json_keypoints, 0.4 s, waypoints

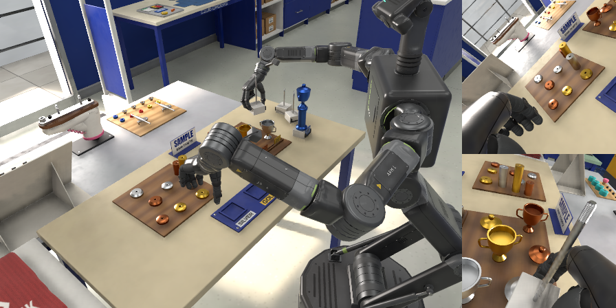R 486 -390 112, -19 28 -94, 82 57 0, 50, tips 15 15 125, 23 79 125, 6 79 125, -10 41 57, -22 41 52. L 518 400 299, 1 0 -100, -71 71 -1, 69, tips 15 -5 124, 21 -89 126, 4 -89 125, -12 -89 122, -28 -91 108. Base. Camera 307 1117 926, 16 -80 -58, -99 -16 -6
{"right": {"points": [508.8, -423.6, 224.6, 457.0, -409.9, 111.7, 514.3, -370.4, 111.7], "thumb": [15.2, 14.8, 124.6], "index": [23.3, 79.3, 125.5], "middle": [6.0, 79.4, 125.2], "ring": [-9.6, 40.9, 57.3], "little": [-21.5, 40.7, 52.2]}, "left": {"points": [517.0, 400.9, 419.2, 486.6, 431.8, 298.8, 549.1, 368.9, 299.5], "thumb": [15.1, -5.1, 124.5], "index": [21.0, -88.8, 125.6], "middle": [4.1, -88.7, 125.3], "ring": [-12.4, -89.1, 121.6], "little": [-27.6, -90.9, 108.4]}, "base": [0.0, 0.0, 0.000]}

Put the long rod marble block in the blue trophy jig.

{"right": {"points": [511.4, -319.6, 272.5, 465.5, -301.1, 159.7, 510.8, -270.0, 159.8], "thumb": [19.2, 55.8, 111.4], "index": [21.6, 56.7, 120.6], "middle": [5.5, 57.9, 119.0], "ring": [-10.6, 43.3, 55.6], "little": [-21.7, 42.1, 50.7]}, "left": {"points": [517.2, 401.3, 419.1, 486.6, 432.2, 298.7, 549.5, 369.0, 299.5], "thumb": [15.3, -4.5, 124.2], "index": [21.0, -88.6, 125.6], "middle": [4.1, -88.3, 125.3], "ring": [-12.5, -89.0, 121.6], "little": [-27.8, -91.0, 108.5]}, "base": [0.0, -0.1, 0.000]}
